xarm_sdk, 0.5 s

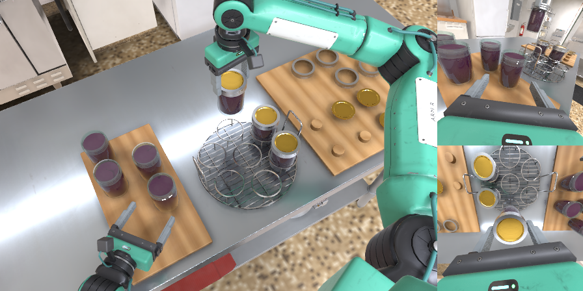R 550 -400 241, 0 1 -100, 19 98 1, 73. L 525 -79 67, 33 -91 -24, -94 -34 0, 92. Base. Camera 194 31 882, 35 -38 -86, -75 -66 -2
right.set_servo_cartesian([550.4, -400.5, 241.4, 179.7, 0.0, 168.9])
right.set_gripper_position(560)
left.set_servo_cartesian([525.4, -78.6, 67.0, -179.4, -76.2, -70.7])
left.set_gripper_position(713)
base.move(0.0, 0.0, 0.0)

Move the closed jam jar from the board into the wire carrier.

right.set_servo_cartesian([550.1, -399.4, 220.6, 179.7, -0.1, 168.8])
right.set_gripper_position(486)
left.set_servo_cartesian([525.3, -78.4, 66.9, -179.5, -76.2, -70.5])
